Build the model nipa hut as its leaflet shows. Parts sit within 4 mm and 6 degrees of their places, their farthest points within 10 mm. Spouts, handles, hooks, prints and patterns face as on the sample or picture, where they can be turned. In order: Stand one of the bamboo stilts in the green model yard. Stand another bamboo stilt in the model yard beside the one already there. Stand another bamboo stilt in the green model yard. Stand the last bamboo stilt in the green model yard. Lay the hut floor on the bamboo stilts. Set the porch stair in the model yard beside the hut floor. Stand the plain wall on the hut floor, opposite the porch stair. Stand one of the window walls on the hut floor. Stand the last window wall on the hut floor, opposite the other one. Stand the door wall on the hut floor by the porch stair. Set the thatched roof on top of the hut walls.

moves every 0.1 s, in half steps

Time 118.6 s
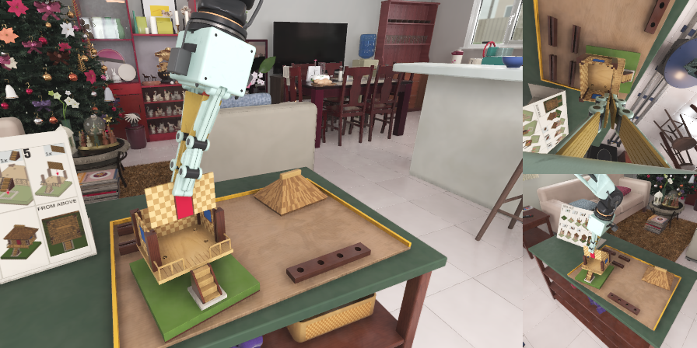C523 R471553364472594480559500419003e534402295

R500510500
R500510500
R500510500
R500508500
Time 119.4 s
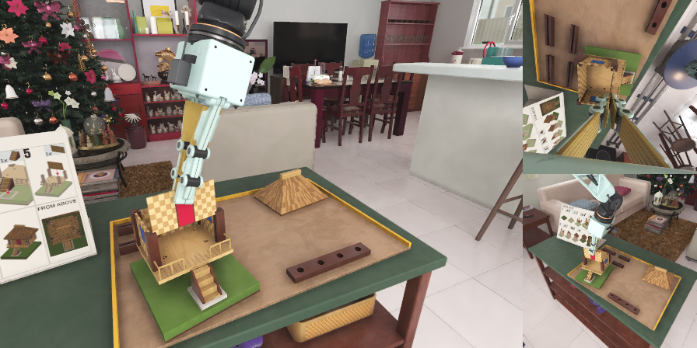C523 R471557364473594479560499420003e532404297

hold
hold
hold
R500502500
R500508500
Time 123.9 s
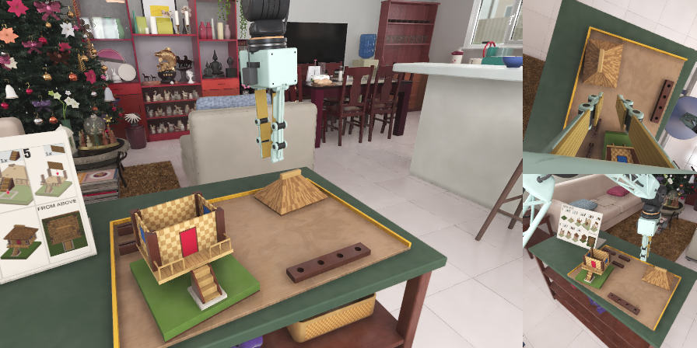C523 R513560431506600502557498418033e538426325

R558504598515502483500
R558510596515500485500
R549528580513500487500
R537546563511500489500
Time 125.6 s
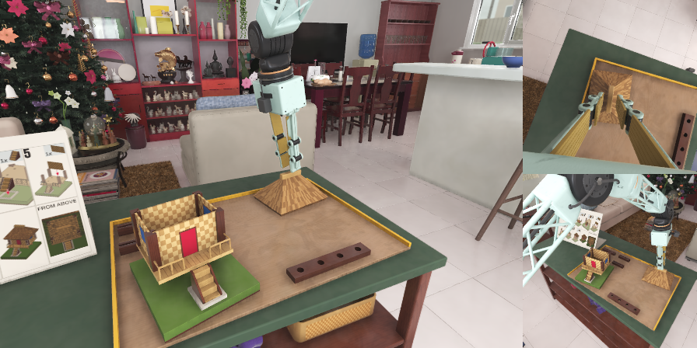C523 R525578452517598511556500417033e538444339

R500532500
R502518500
hold
R500502500
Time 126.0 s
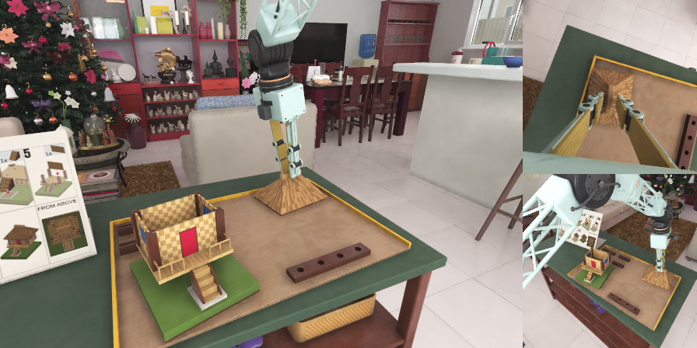C523 R525581452518598512556500417033e538445340

hold
R500502500500498500467
hold
hold
hold
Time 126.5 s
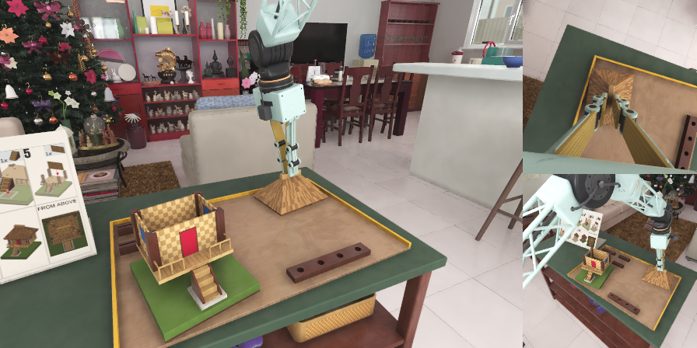C523 R525581452517598512557500418015e538445340

hold
hold
hold
hold
R498490500
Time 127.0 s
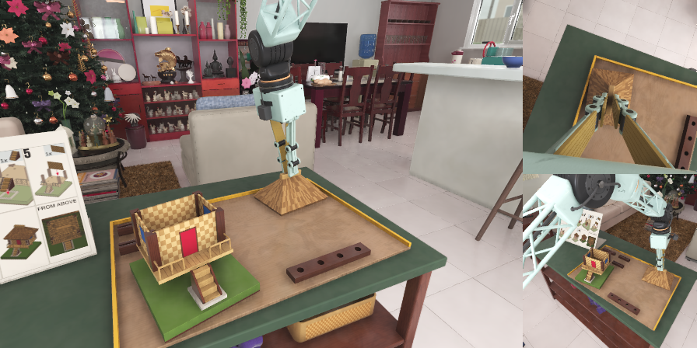C523 R525581452518598512557500418014e538446340

R498478498
R493452493
R486430479
R466408455
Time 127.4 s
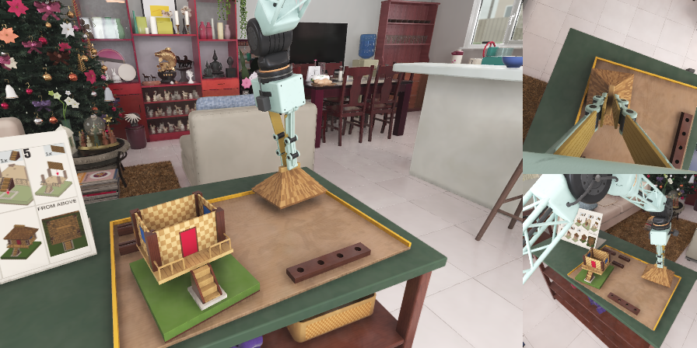C523 R525575451517598512557500418014e538440337

R446400432500500500500
R431398413
R426398406
R424408404
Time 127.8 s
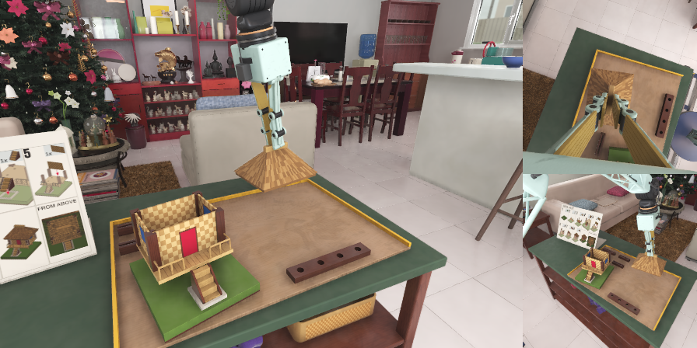C523 R511552435517597514557502418014e533423320

R426418404494500500500
R426442406
R426468406
R424490404496500500500
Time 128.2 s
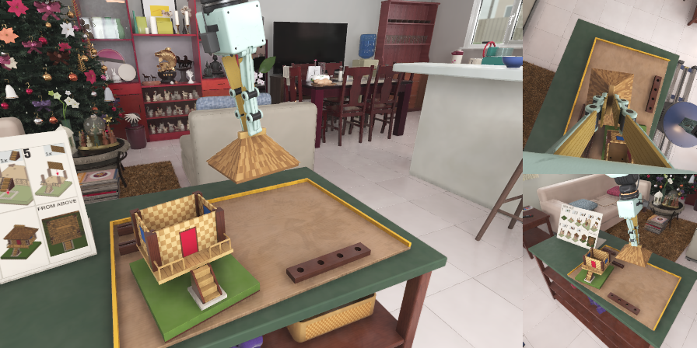C523 R499540418517598514558502418014e528411305

R424496402496498500500
R424500404
R426502406
R426502406
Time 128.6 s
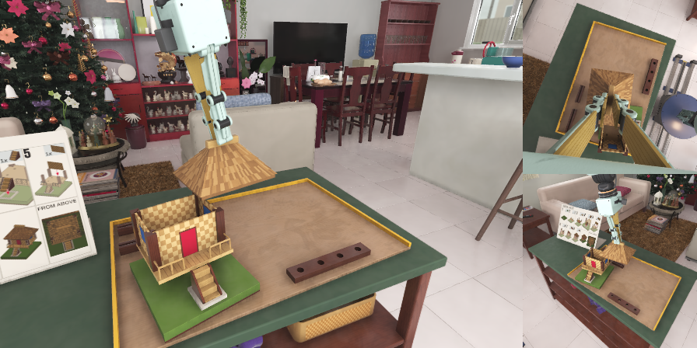C523 R481540396517597514558501419014e522405293

R426500406496500500500
R426500408
R433502413496498500500
R449506434
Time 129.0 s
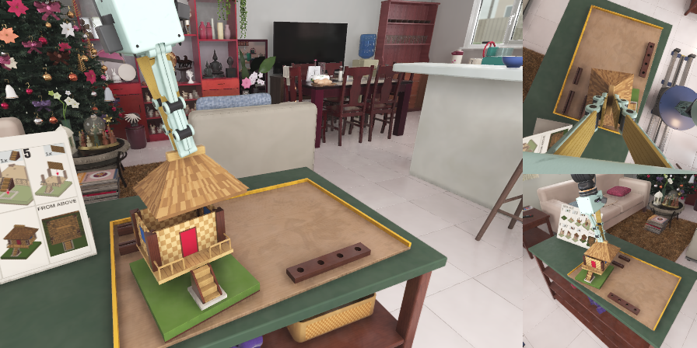C523 R467539377518597514559501419014e516401283

R469514458
R485518483
R494518495
hold
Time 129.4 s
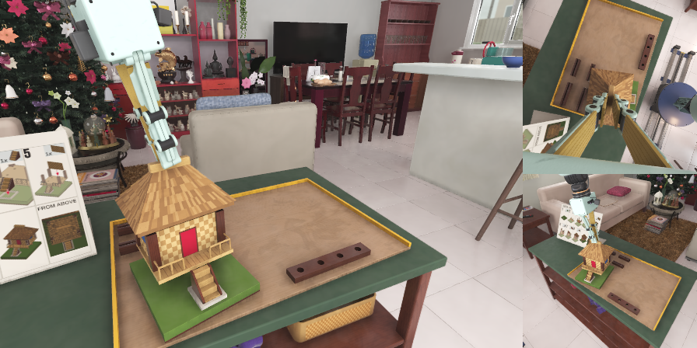C523 R463542372517598513559500419014e513402281

R500504500
hold
hold
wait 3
R500502500
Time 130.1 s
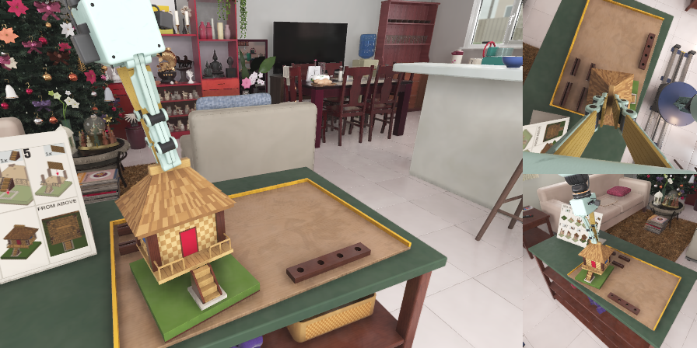C523 R463543372517598513559500419014e513402282

R500504500
R500508500
R500512500
R500514500
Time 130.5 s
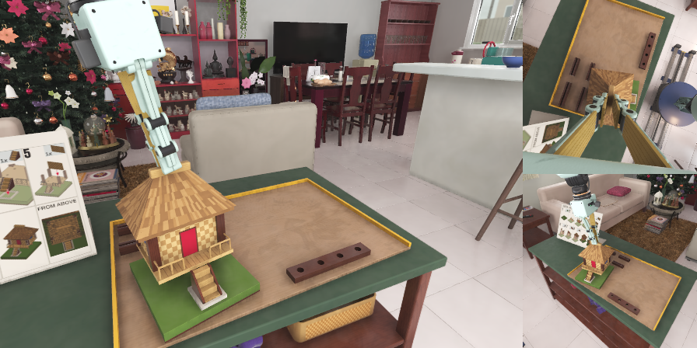C523 R462545372517598512559500419014e513402282

R502514500
R502512500
R500512500
R500510500
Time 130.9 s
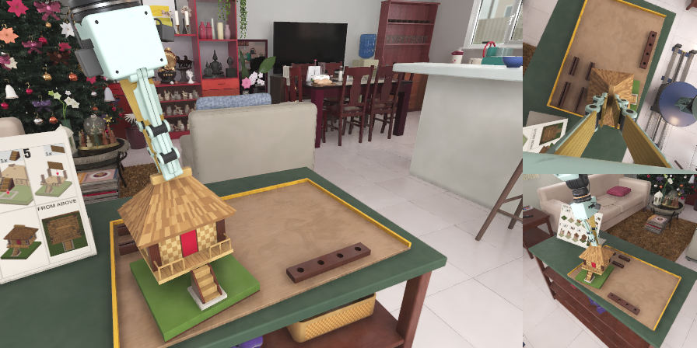C523 R463547372517598512559500419014e512403283

R500506500
R500502500
hold
hold
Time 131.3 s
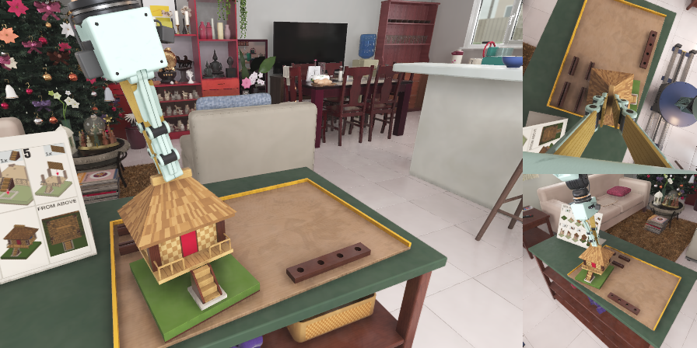C523 R463548372517598512559500419014e512403283

R500500500
hold
hold
hold
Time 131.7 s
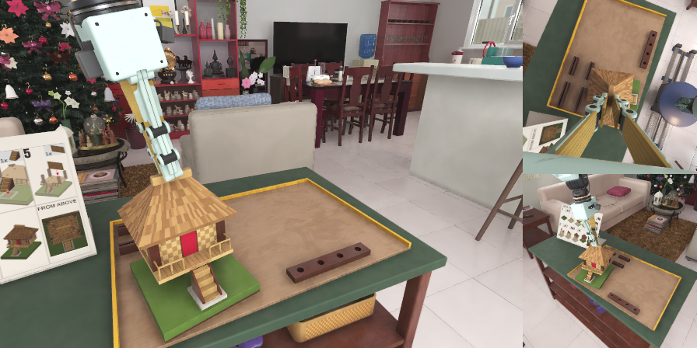C523 R463548372517598513559500419014e512403283

R500500500500500500515
hold
hold
hold
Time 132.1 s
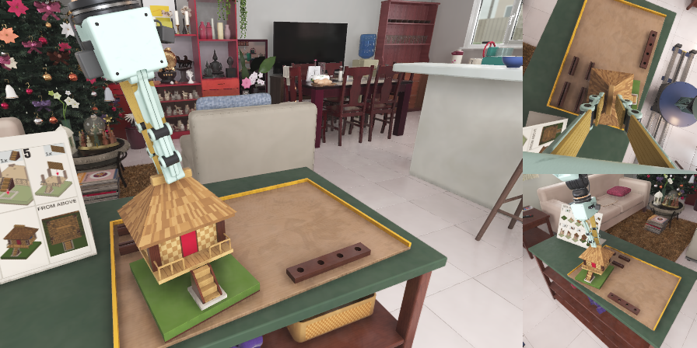C523 R463548372517598513559500419029e512403283

hold
R500494500
R500484500
R500458500
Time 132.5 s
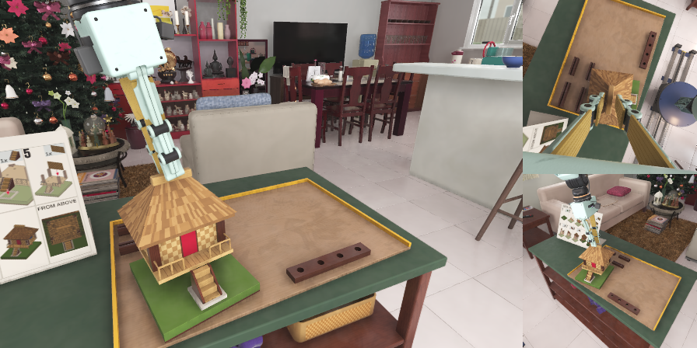C523 R463546372517598513559500419029e512403283

R504434496
R516426477
R529436458498500500531
R538460443
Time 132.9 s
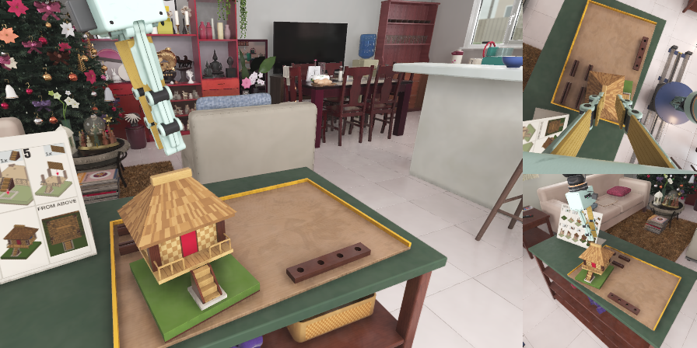C523 R467532366516598513559501420035e518397276

R541482438
R532496451
R522498470
R509500489498502498500
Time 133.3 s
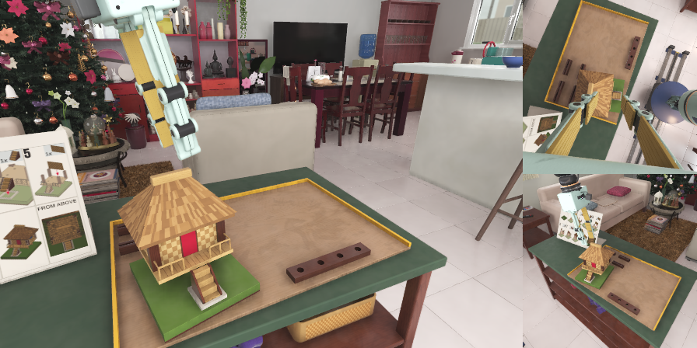C523 R472531357516598513559501420060e524391267

R502502496
hold
hold
hold
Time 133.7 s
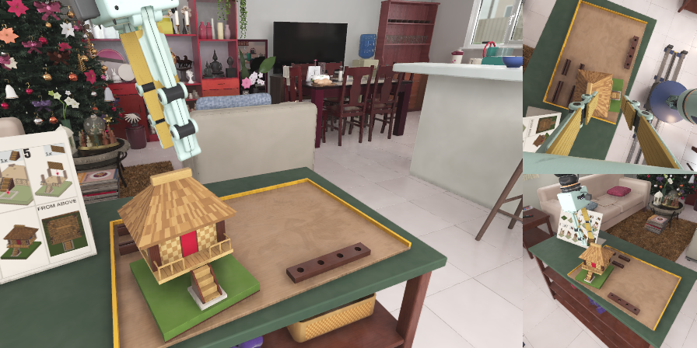C523 R472531357517598512559500419060e524391267

hold
hold
hold
hold
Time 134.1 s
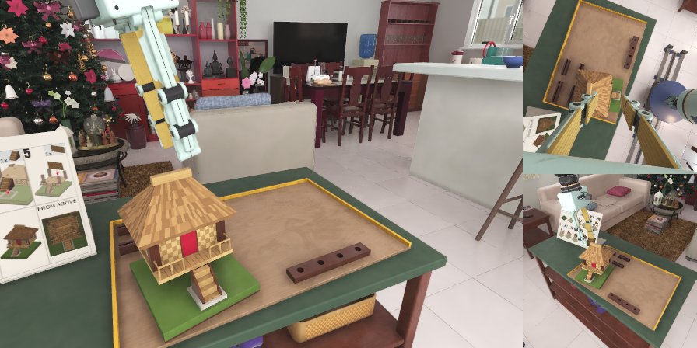C523 R472531357517598512559500419060e524391268

hold
hold
hold
hold
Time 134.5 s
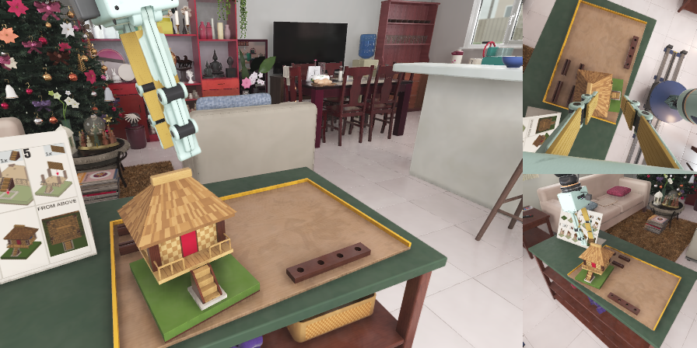C523 R472531357517598512559500419060e524391268

done
